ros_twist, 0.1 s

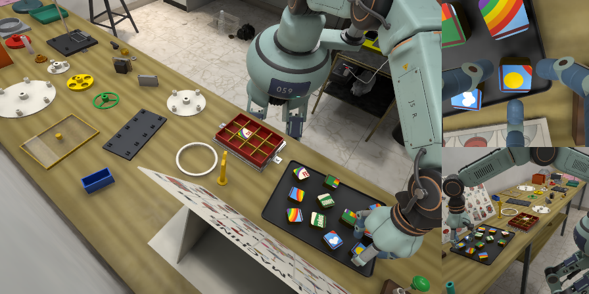R 631 120 42, 0 0 -100, 96 26 0, 45, tips 0 -31 146, 27 15 147, -26 15 147. Base. Camera 850 -203 609, -63 -3 -78, -10 99 4

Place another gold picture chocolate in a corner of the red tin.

twist: {linear: {x: 0.004, y: -0.002, z: -0.038}, angular: {x: 0.00, y: 0.00, z: 0.00}}
gripper: {position: 0.046}
thumb: {thumb_x: 0.000, thumb_y: 0.000, thumb_z: 0.000}
index: {index_x: 0.000, index_y: 0.000, index_z: 0.000}
middle: {middle_x: 0.000, middle_y: 0.000, middle_z: 0.000}
cmd_vel: {linear: {x: 0.000, y: 0.000}, angular: {z: 0.00}}
